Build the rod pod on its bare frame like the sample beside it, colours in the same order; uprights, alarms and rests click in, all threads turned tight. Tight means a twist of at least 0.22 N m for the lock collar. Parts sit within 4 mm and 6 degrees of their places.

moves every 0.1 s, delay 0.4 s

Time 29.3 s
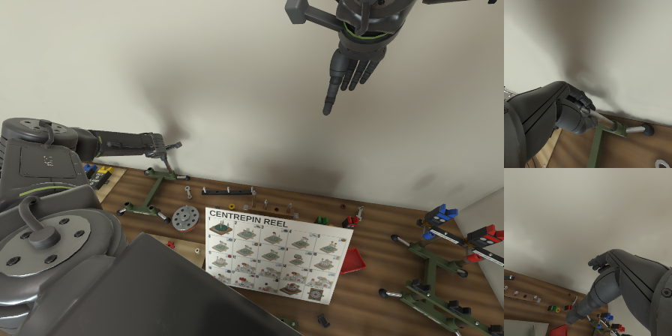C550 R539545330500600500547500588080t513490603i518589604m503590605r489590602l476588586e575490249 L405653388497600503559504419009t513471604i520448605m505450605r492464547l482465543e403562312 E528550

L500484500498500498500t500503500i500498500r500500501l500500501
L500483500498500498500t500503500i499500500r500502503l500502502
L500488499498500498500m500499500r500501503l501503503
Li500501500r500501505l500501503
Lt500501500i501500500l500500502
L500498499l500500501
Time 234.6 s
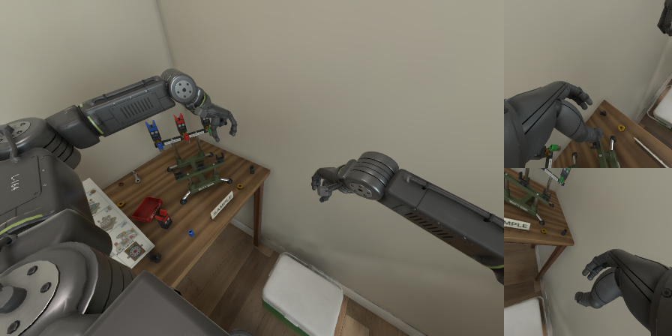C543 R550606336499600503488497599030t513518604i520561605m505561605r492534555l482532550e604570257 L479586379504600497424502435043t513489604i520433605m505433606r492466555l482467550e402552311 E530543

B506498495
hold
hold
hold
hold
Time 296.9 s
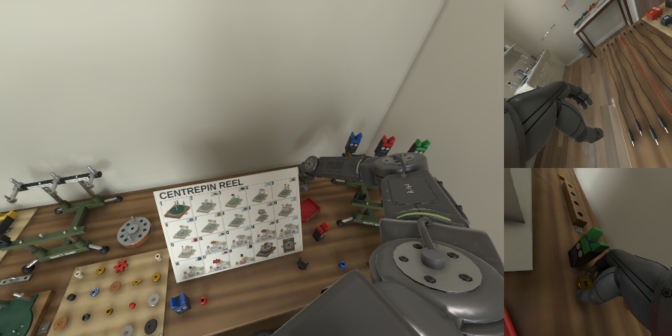C543 R538662387500600500414500552013t512522605i512560606m505536562r491534555l482533550e585575323 L302608232501600499582500558044t512489605i520433605m506432605r492466555l482467550e378549197 E470543

Rm500500497r500500498l501500498
Rr500500498
Rm500500497r500500498l500500498
hold
Rm500500497r500500498l500500498
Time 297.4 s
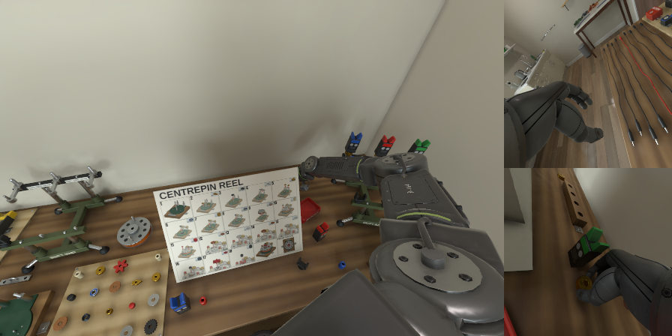C543 R538662387500600500414500552011t513523604i512558606m505536559r491534553l482533548e585575323 L302608232501600499582500558044t512489605i520433605m506432605r492466555l482467550e378549197 E470543

hold
R501496499e498494501 L501494500e500495502
R501488499m500501498r500501498l500501499e498486501 L501486500e500487502
R501477499e499477501 L501476500e500478502
R501469499e500471501 L502469499e500473501
R501467499e501470500 L502467498e500472501
R501470499r500501499l500501499e500473501 L501471498e500474501
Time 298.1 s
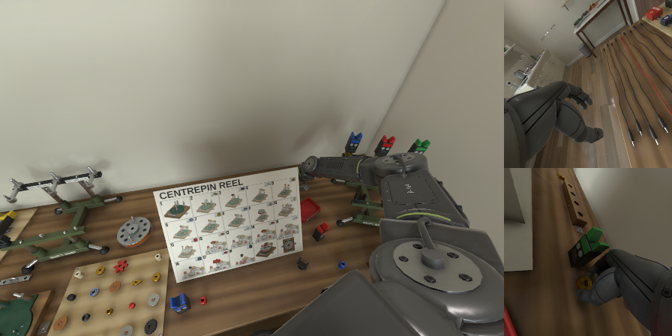C543 R538662387500600500414500552011t513523604i512558605m505536554r492534549l482533545e585575323 L302608231501600499582500558044t512489605i520433605m506432605r492466555l482467550e378549197 E470543

R501475499e498477501 L501476499e500476503
R501483499e496482501 L501483499e499478504
hold
L501496499
hold
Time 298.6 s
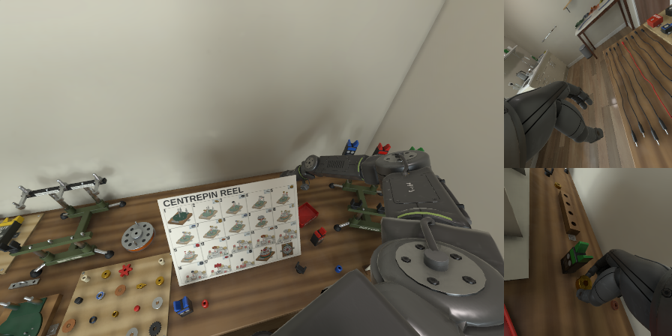C543 R538661387500600500414500552012t513523604i512558605m505537553r492535548l482534544e585574323 L302606231500600499582500558044t512489605i520433605m506432605r492466555l482467550e378549196 E470543

hold
hold
R500483499
R500465499
R499442499
R498428498500499500500
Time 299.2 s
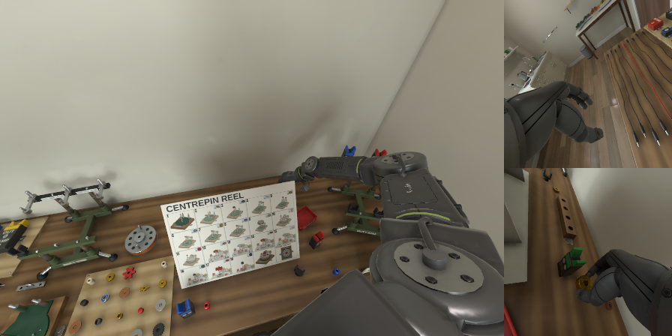C543 R538662387500600499414500552012t513523604i512558605m505537553r492536547l482535543e585575323 L302608231500600499582500558044t512489605i520433605m506432605r492466555l482467550e378549197 E470543

R496420496500497500500
R495417495500496500500
R492416494500494500500e516473490
R487417492499491500500
R480420488499486500500
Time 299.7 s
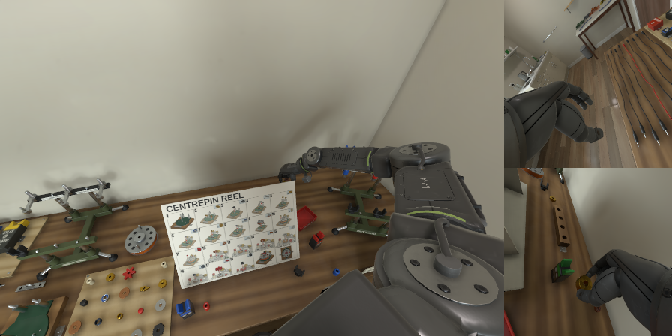C543 R538648387500600500414500552012t513523604i512558605m505537553r492536547l482535543e590566321 L302608231500600499582500558044t512489605i520433605m506432605r492466555l482467550e378549196 E470543

R473426484499482501500
R467443481500478501500
R466461480500478500500
R474479485499483500500
hold
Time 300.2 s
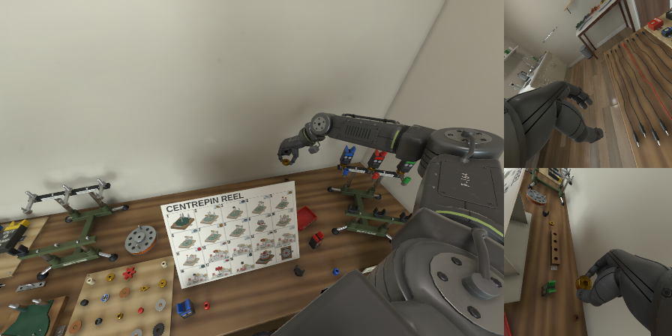C543 R533614384500600500410500543012t513523604i512558605m505537553r492536547l482535543e597556317 L302608231500600499582500558044t512489605i520433605m506432605r492466555l482467550e378549197 E470543

hold
hold
hold
hold
hold
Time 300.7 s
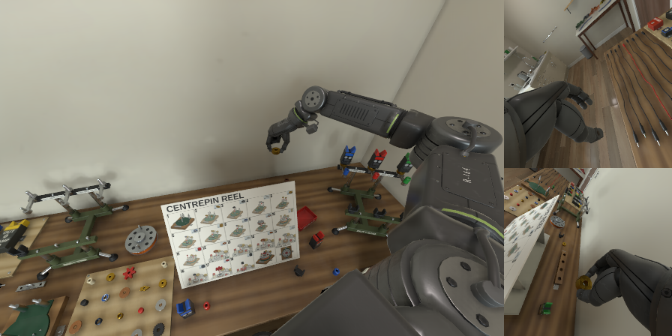C543 R522599378500600500402500519012t513523604i512558605m505537553r492536547l482535543e593553320 L302609232501600499582500558044t512489605i520433605m506432605r492466555l482467550e378549197 E470543

hold
Rt500513497i503485496 B498504500
B494511500
B489519500
R498497495501500500500 B485526500
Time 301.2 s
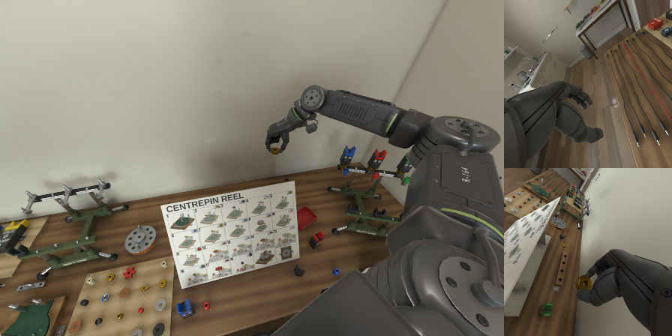C543 R521598378500600499402500518012t513523604i512558605m505537553r492536547l482535543e593553320 L302608231500600499582500558044t512489605i520433605m506432605r492466555l482467550e378549197 E470543

B481534500
B478541499
R499499498 B474547499
B471552500
B468556500
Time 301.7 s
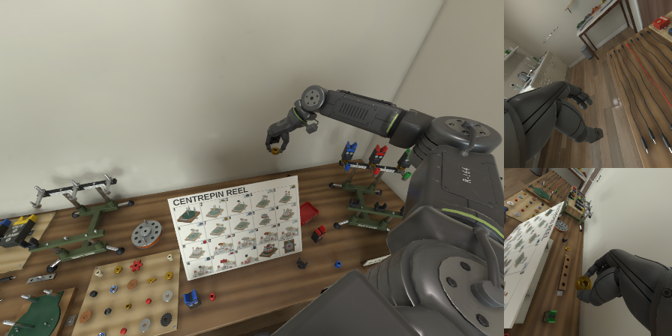C543 R521599377500600499402500518012t511523605i514557606m505537553r492536547l482535543e594553320 L301608231500600499582501558044t512489605i520433605m506432605r492466555l482467550e379549197 E470543

Rt503514496i501486496 B467560500
B466562499
B465564500
B464565500
B464565500
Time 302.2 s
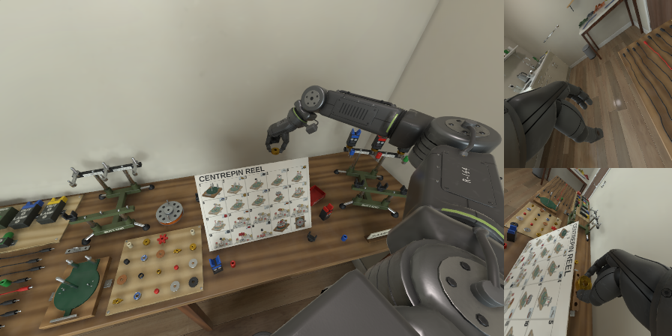C543 R522599378500600499402500518012t511523605i514557606m505537553r492536547l482535543e595553322 L302608231500600499582500558044t512489605i520433605m506432605r492466555l482467550e380549199 E470543

B465563499
B466560499
B468556500
B471552500
B474547500
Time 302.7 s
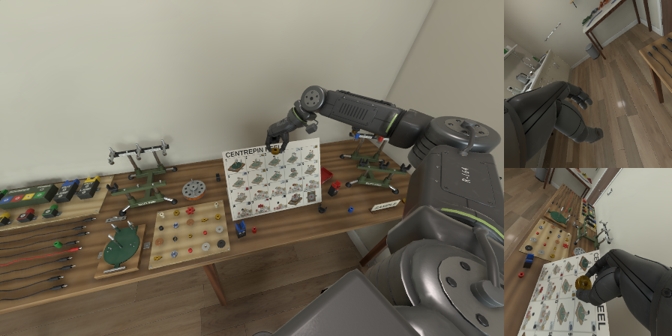C543 R522599378500600500402500518012t513523605i513557606m505537553r492536547l482535543e595553323 L302609231501600499582500558044t512489605i520433605m506432605r492466555l482467550e380549200 E470543

B477541500
B481535500
B485528500
B489520500
B493511500
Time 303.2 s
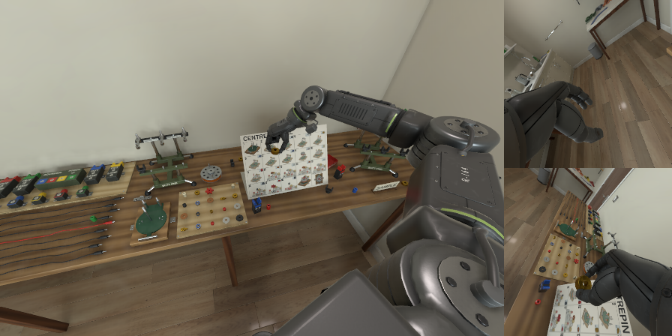C543 R522598378500600500402500518012t513523605i513557606m505537553r492536547l482535543e595553323 L302609232501600499582500558044t512489605i520433605m506432605r492466555l482467550e380549200 E470543

L503498501 B498505500
B504502500
B510503500
B516506499
B522509499
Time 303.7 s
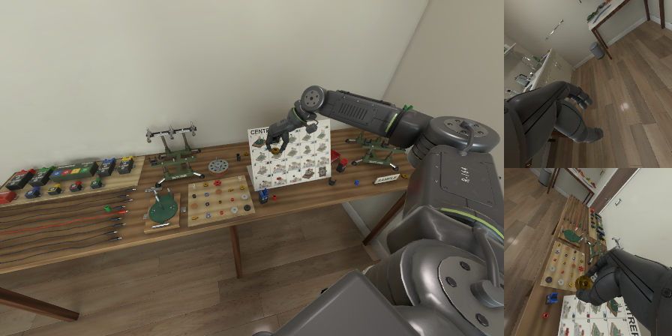C543 R522598379500600500402500518012t513523605i513557606m505537553r492536547l482535543e594553322 L302609232501600499582500558044t512489605i520433605m506432605r492466555l482467550e379549198 E470543

B528511500
B533513500
Rt500514496 B538515500
B543517499
B548518500
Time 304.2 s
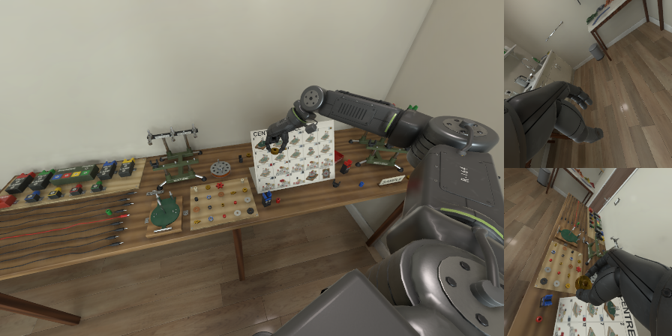C543 R521599378500600500402500518012t513523605i513557606m505537553r492536547l482535543e593553320 L301608232500600499582500558044t512489605i520433605m506432605r492466555l482467550e379549197 E470543

B552520500
B555521500
B557522499
B559523499
B561524499
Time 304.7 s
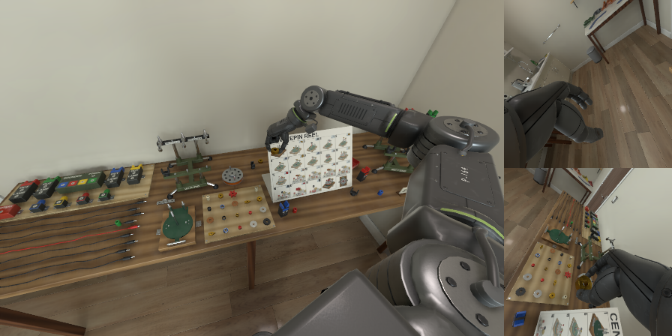C543 R521599378500600500402500518012t512523604i513557606m505537553r492536547l482535543e595553319 L301608232500600499582500558044t512489605i520433605m506432605r492466555l482467550e380549196 E470543

B562524500
B562524500
B561524500
B560523499
B558522499
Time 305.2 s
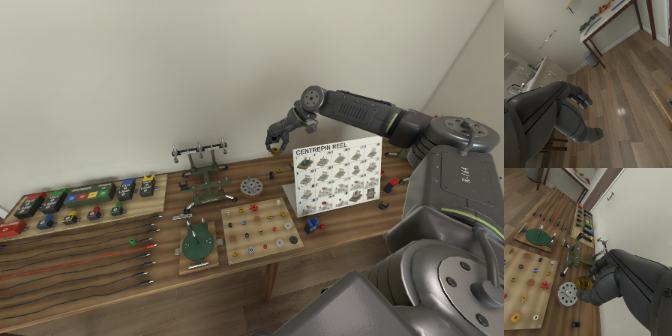C543 R521599378500600500402500518012t512523604i513557606m505537553r492536547l482535543e596553318 L302608232500600499582500558044t512489605i520433605m506432605r492466555l482467550e381549195 E470543

B555521500
B552521500
B549519500
B545518499
B541516500
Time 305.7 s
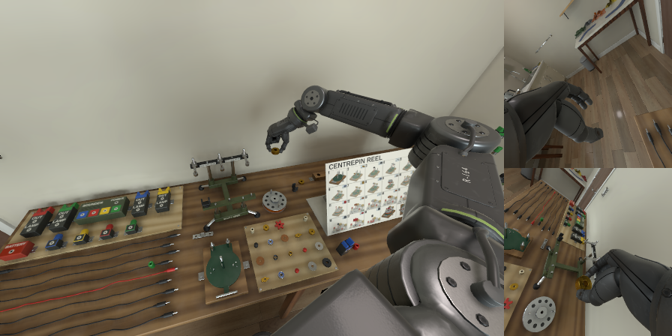C543 R522599378500600500402500518012t512523604i513557606m505537553r492536547l482535543e596553318 L302609231501600499582500558044t512489605i520433605m506432605r492466555l482467550e381549194 E470543

B536514500
B530511500
B524509499
B519507499
B513505500
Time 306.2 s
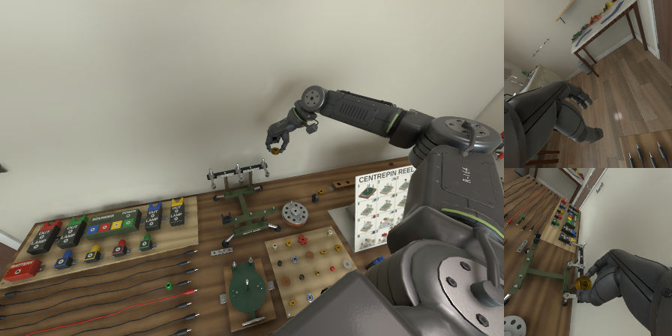C543 R522599378500600499402500518012t512523604i513557606m505537553r492536547l482535543e596553318 L302609231501600499582500558044t512489605i520433605m506432605r492466555l482467550e381549195 E470543

hold
hold
hold
hold
hold
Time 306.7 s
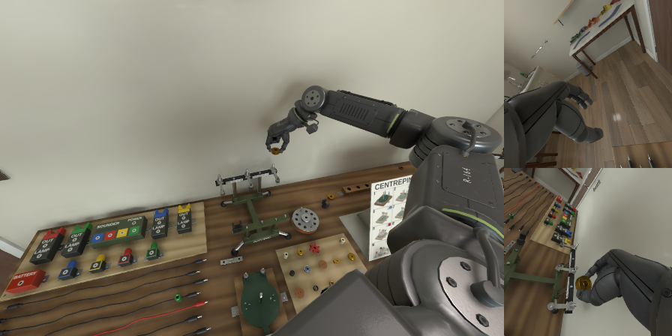C543 R522599377500600500402500518012t512523604i513557606m505537553r492536547l482535543e594553319 L302609231501600499582500558044t512489605i520433605m506432605r492466555l482467550e379549195 E470543

hold
hold
hold
hold
R503512507500496500500
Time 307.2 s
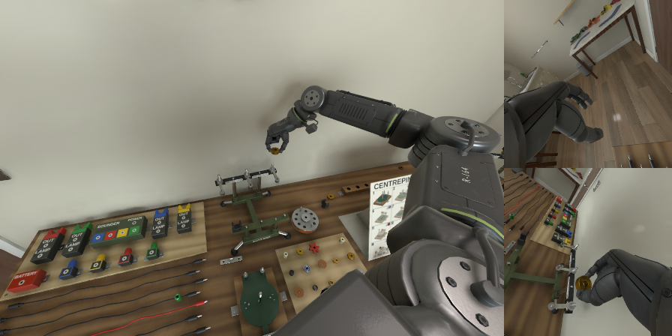C543 R521599378500600500402500518012t512523604i513557606m505537553r492536547l482535543e593553320 L302608231500600499582500558044t512489605i520433605m506432605r492466555l482467550e378549197 E470543

R503526518499491500500t502513496
R504543530498486500500
R504552535498484501500
R504550529499487501500
R504541519500491501500
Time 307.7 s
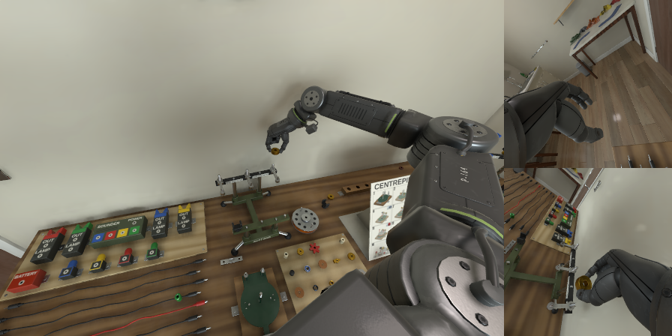C543 R522600379500600499401500516012t512523604i513557606m505537553r492536547l482535543e593553321 L302608231500600499582500558044t512489605i520433605m506432605r492466555l482467550e378549197 E470543

R503525508500495500500
hold
hold
hold
hold
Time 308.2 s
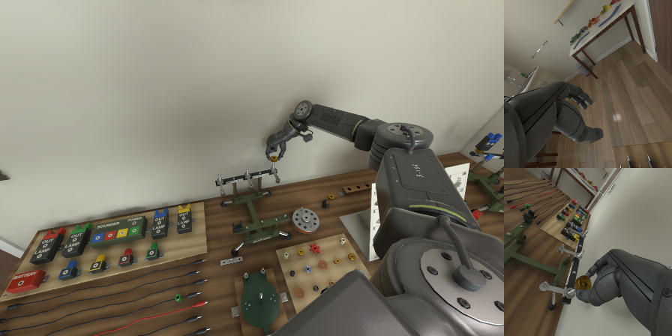C543 R523619390499600497400499498012t513523604i513557605m505537553r492536547l482535543e579561328 L302609231500600499582500558044t512489605i520433605m506432605r492466555l482467550e379549196 E470543

R500500500
R500501500
R500502500501500500500
R500504500
R500505500
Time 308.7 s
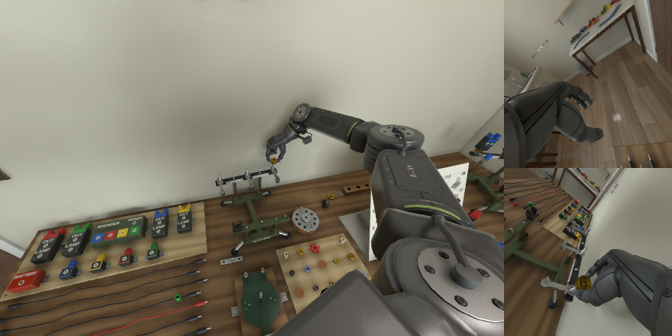C543 R523621391500600497400500497012t513523604i513557605m505537553r492536547l482535543e576563330 L302609231500600499582500558044t512489605i520433605m506432605r492466555l482467550e378549196 E470543

R500505500
R500505500
R500506500
R501506499
R501506499
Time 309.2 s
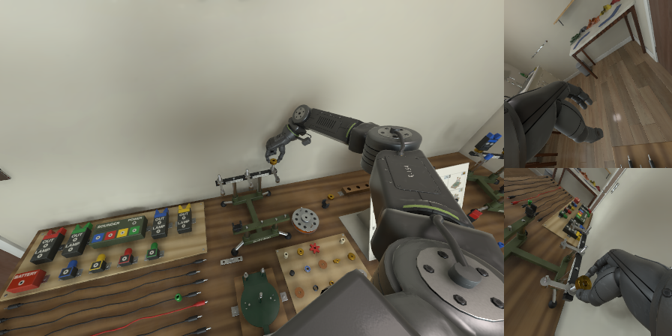C543 R523623391500600497400500497012t513523604i513557605m505537553r492536547l482535543e576563330 L302608231500600499582500558044t512489605i520433605m506432605r492466555l482467550e378549197 E470543

R501506499
R501506499
R501506499
R501506499
R501506499
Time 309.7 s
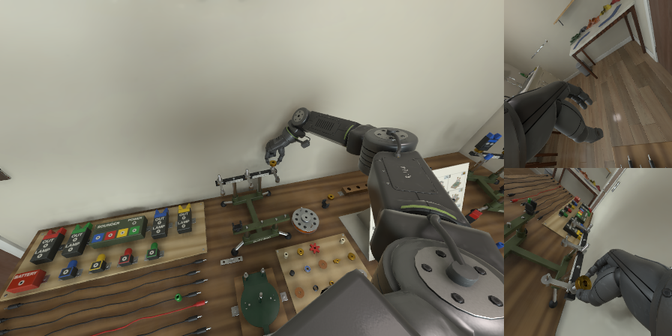C543 R523625392500600497400500497012t513523604i513557605m505537553r492536547l482535543e575564330 L302609231500600499582500558044t512489605i520433605m506432605r492466555l482467550e378549196 E470543

R501506499
R501506499
Rt500514497
R500502499
hold
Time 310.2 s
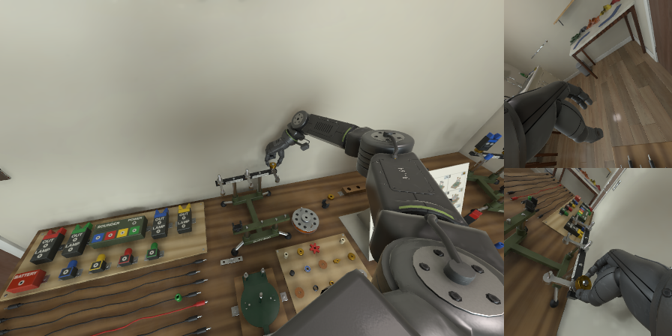C543 R523628392500600497400500497012t513523604i513557605m505537553r492536547l482535543e574566330 L302609231500600499582500558044t512489605i520433605m506432605r492466555l482467550e378549196 E470543

hold
R501500499500520500500t500516495i502484495e516491495
R502501499500541499500t501518494i503482494
R503501498500556498500
R503500498500559499500
R502500498501556500500
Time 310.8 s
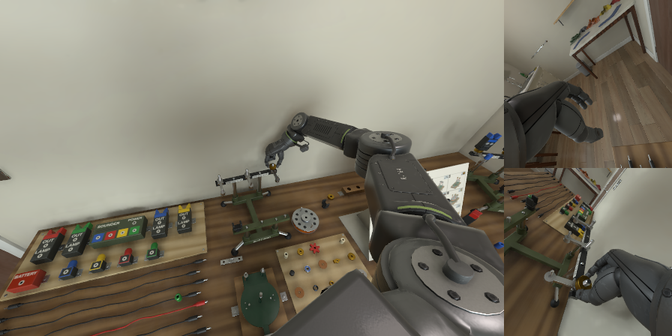C543 R523629392500600497400500497012t513523605i513557605m505537553r492536547l482535543e573567331 L302609231500600499582500558044t512489605i520433605m506432605r492466555l482467550e378549197 E470543

R501500498501554500500
R501500498501555500500
R501499498501558500500
R502499499501562499500
R501499500501565499500
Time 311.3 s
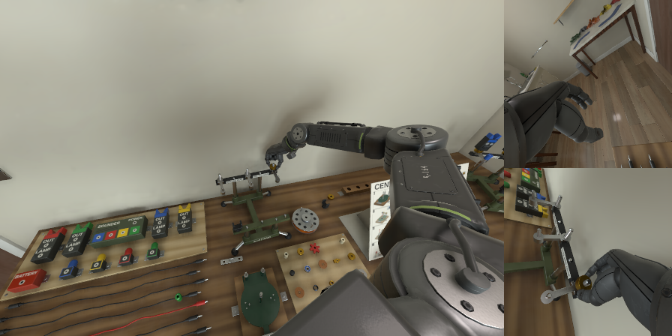C543 R523630392501600497420503560011t512523604i513557605m505537553r492536547l482535543e585559326 L302609231501600499582500558044t512489605i520433605m506432605r492466555l482467550e378549197 E470543

R501499500501566498500t504517495i502481494e466503518
R501499499501564498500
R502499499501547498500
R502499499500527498500
R502500499
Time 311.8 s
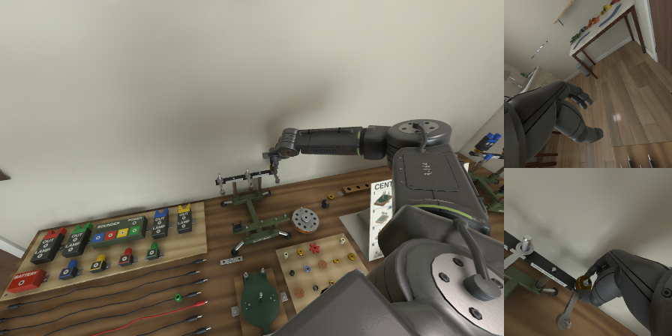C543 R523630391499600496489504599011t511523604i513557605m505537553r492536547l482535543e583558327 L302609231500600499582500558044t512489605i520433605m506432605r492466555l482467550e378549197 E470543

hold
hold
hold
Rt501511497i501490497
R501500499500496500500t500501500i500499500
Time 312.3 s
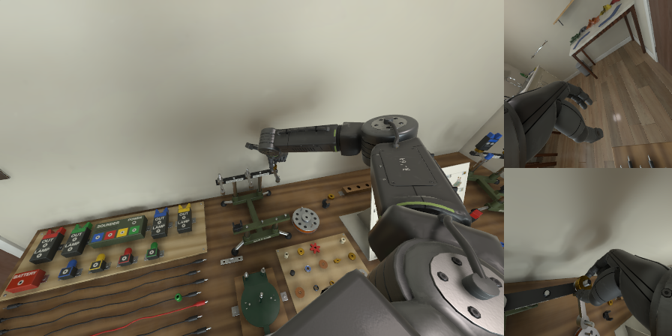C543 R523629391499600498547502588012t513523605i513557605m505537553r492536547l482535543e573558331 L302608231501600499582500558044t512489605i520433605m506432605r492466555l482467550e379549196 E470543

R502500499500480501500t500499500i500501500
R502500499500461501500t500498500i500501500e525497489
R502500499500446502500t500498500i501501500
R502499499500440502500t500498500i501502500
R501500498500438502500t500496500i500504500
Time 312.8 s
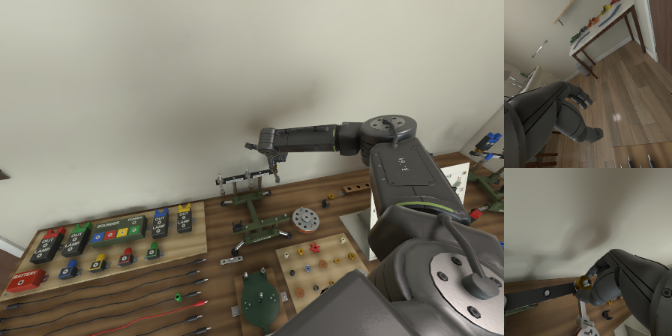C543 R523629391500600497545502589013t513522605i512558605m505537553r492536547l482535543e573558332 L302608231501600499582500558044t512489605i520433605m506432605r492466555l482467550e379549196 E470543

R501499499501439502500t500497500e518495490
R501499500501442503500
R501497501502446503500
R501497502501448503500t500499500i500499500m500499503r500500501l500500501
R501497501501447503500m500499506r500497503l500499503
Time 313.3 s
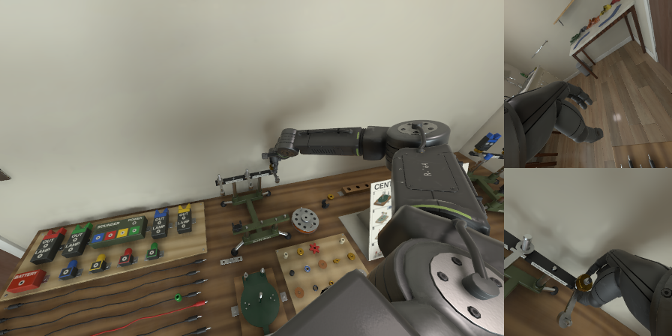C543 R523630390501600496472504596019t513518605i513562605m505537553r492536547l482535543e584558326 L302609231500600499582500558044t512489605i520433605m506432605r492466555l482467550e378549197 E470543

R500498501501443503500m500499507r500498505
R499498499501443504500m500500505r500499503l501499504
R498498499501457504500r500499502l501499503
Rm500500502r500500502l501499503
R500499498m500500502
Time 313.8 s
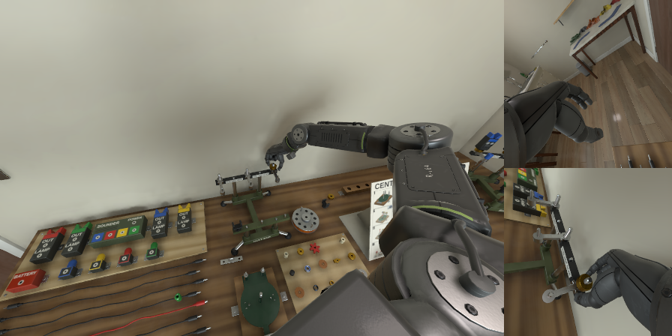C543 R524629391502600496413503549020t513516605i512563605m505536557r492534549l481534545e585559325 L302608231500600499582500558044t512489605i520433605m506432605r492466555l482467550e378549197 E470543

Rr500500502
Rl500500501
R501500499500500500500r500500502
R501500500
hold
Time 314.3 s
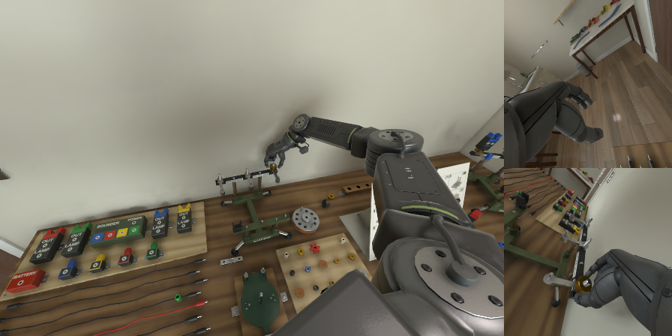C543 R523629391499600498400499506020t513516605i512563605m505536562r492533553l482533549e578564329 L302608231500600499582500558044t512489605i520433605m506432605r492466555l482467550e379549196 E470543

hold
Rt500506500i500494500
R501498499501501499500
R500498500502502499500t500506500i500494500
R500498500502505499500t500505500i500499500
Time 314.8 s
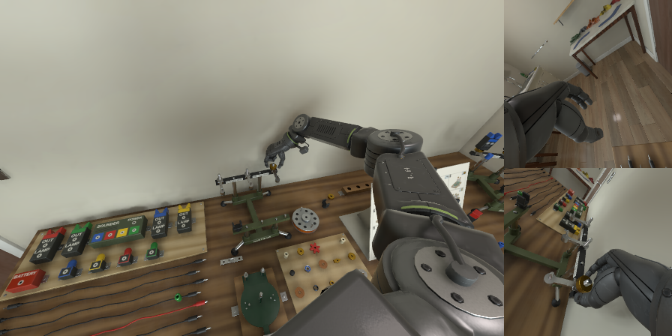C543 R523629391499600497400500506020t513516605i512563605m505536562r492533555l482533550e577565329 L302608231500600499582500558044t512489605i520433605m506432605r492466555l482467550e378549196 E470543

R501499500502522499500t500506498i501492498e514490495
R501499500501541499500t501513496i502486496m500500498r500500498l500500498
R501499499501552500500t502518494i503480494m500500497
R501498498501554501500r500500497l501500498
R501498497501553501500m500500497l501501498
